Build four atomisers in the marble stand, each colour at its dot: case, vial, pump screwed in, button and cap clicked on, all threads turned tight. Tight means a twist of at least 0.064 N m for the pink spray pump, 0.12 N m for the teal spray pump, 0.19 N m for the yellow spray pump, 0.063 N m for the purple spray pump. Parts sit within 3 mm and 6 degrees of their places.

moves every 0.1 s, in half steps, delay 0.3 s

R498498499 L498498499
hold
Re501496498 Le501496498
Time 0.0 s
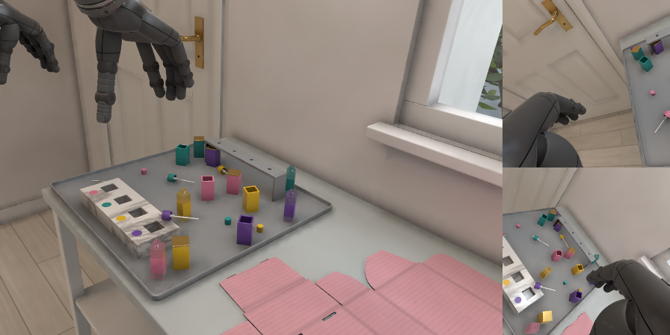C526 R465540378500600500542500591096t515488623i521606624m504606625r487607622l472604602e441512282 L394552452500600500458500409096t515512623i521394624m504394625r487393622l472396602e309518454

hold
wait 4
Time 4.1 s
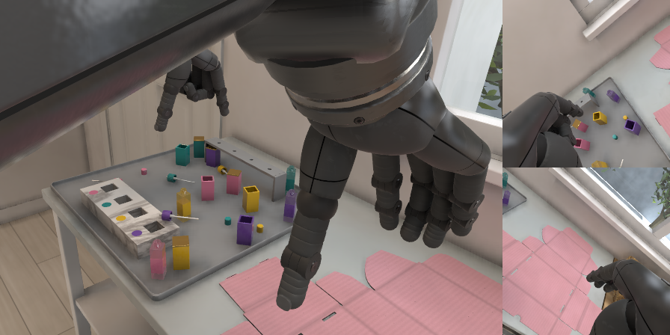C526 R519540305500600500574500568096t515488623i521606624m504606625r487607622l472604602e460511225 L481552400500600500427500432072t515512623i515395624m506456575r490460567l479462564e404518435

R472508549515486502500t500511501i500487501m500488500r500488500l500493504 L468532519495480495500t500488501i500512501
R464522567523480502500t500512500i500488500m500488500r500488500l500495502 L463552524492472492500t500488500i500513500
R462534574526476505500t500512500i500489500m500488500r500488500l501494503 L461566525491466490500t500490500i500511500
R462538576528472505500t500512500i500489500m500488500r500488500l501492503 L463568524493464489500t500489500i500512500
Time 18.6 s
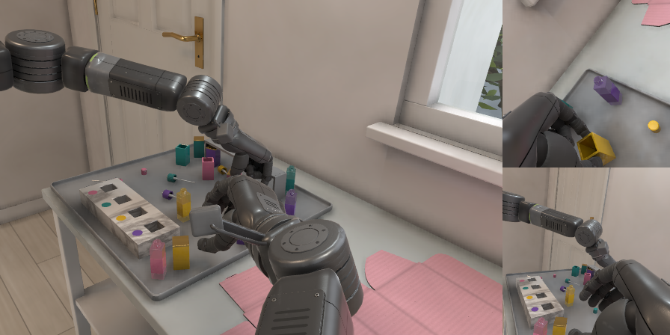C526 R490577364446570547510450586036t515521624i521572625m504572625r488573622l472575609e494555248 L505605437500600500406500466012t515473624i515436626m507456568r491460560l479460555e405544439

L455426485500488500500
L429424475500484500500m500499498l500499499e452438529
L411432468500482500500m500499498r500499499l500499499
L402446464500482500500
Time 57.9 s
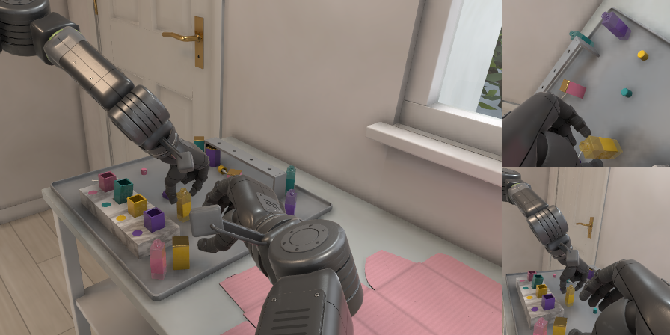C526 R490577364446570547510450586036t515521624i521572625m504572625r488573622l472575609e494555248 L472601425482597518429500430018t515476624i515430626m507457574r490460566l479461559e401527440

Lt500496500i501507500
Lt500499500i500503500
Lt501495499i501506498m500500499r500500499
Lt501489497i502511496m500500497r500500497l500500498
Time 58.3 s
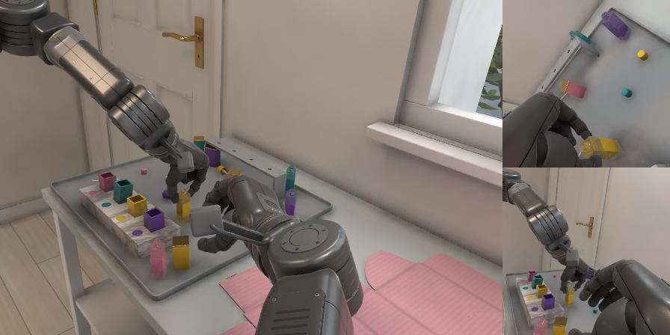C526 R490577364446570547510450586036t515521624i521572625m504572625r488573622l472575609e494555248 L472601425482597518429500430009t515471624i515437626m507456574r490460566l479461559e401527440

Lt501485495i502514494l501500497
Li502513495m500500497r500500497
Lt501484495i502515495m500500497r500500497l501499497
Lt501485496m500500497r500500497
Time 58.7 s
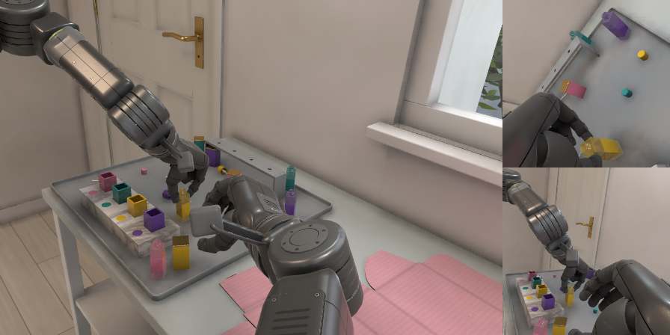C526 R490577364446570547510450586036t515521624i521572625m504572625r488573622l472575609e494555248 L472601425482597518429500430007t515471625i516440626m507456573r490460565l479461559e401526440

Lm500500497r500500497l500500498
Lm500500497r500500497l500500498
L498486499
L496468499m500500497r499499498l500499498e495476497
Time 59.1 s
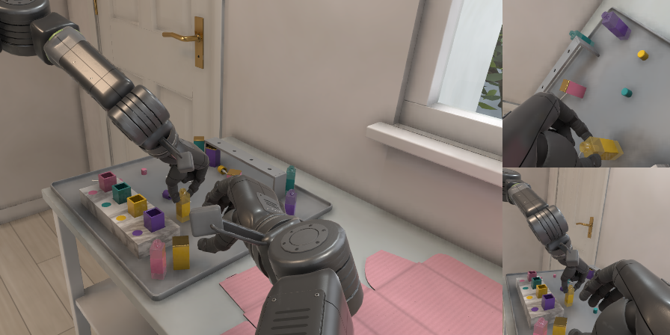C526 R490577364446570547510450586036t515521624i521572625m504572625r488573622l472575609e494555248 L472601425482597518429500430007t515470624i515440626m507456569r491460561l479460555e401527440

L484444496
L466426488500502500500m500500497
L447418481m500499498r500499499l500499499
L434420476500502500500
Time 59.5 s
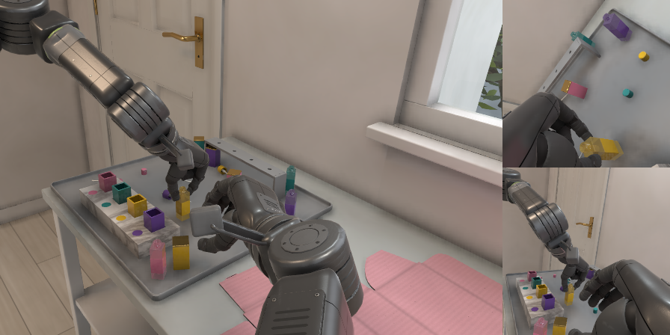C526 R490577364446570546510450586036t515521624i521572625m504572625r488573622l472575609e494555248 L472599424482597518429500430007t515470624i516440626m507456566r490460558l479460553e400525440

L427434474500502500500e451454511
L424458472r500498499e455462510
L436488476501502502500
L459516484501502502500
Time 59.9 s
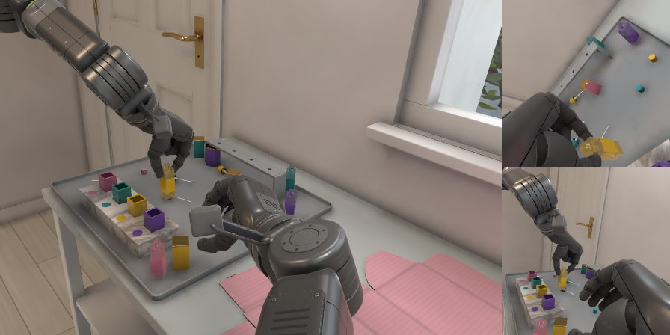C526 R490577364446570547510450586036t515521624i521572625m504572625r488573622l472575609e494555248 L466587422482597518428500431007t515470624i515440626m507455563r490459557l478459552e393516442

L482524494
L494516500
hold
hold
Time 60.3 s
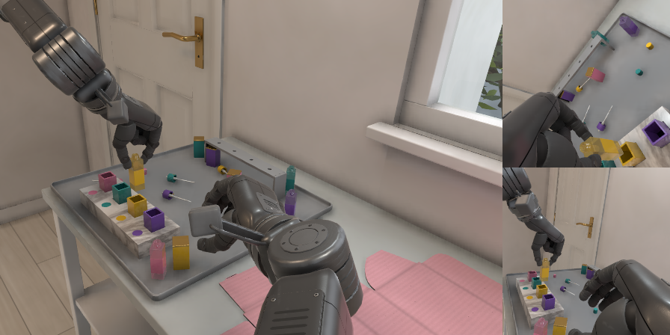C526 R490577364446570547510450586036t515521624i521572625m504572625r488573622l472575609e494555248 L452581417483597519427500432007t515470624i515440626m507455563r490457556l478458551e387512443

L498502499499498498500
L498508501
L498512501
L498510501499500498500
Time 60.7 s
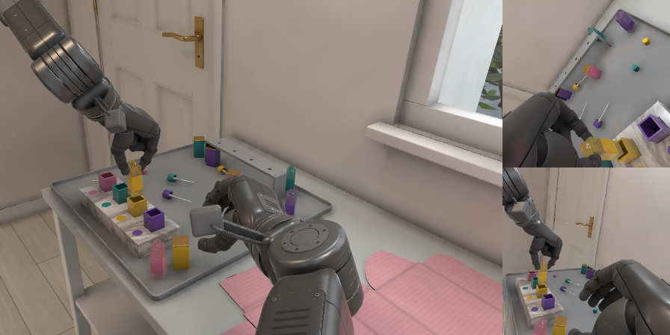C526 R490577364446570546510450586036t515521624i521572625m504572625r488573622l472575609e494555248 L452583417482597519427500432007t515470624i515440626m507455563r490457556l478459551e387513444

L498508501
L496508501
L496516501
L498522499
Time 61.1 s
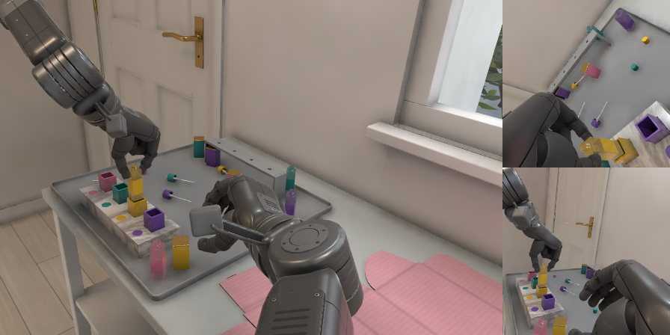C526 R490577364446570546510450586036t515521624i521572625m504572625r488573622l472575609e494555248 L452585417483597519427500431007t515470624i515440626m507455563r490457556l478459551e388514444

L498528499
L498528501
L496530501
L498526501e512512497
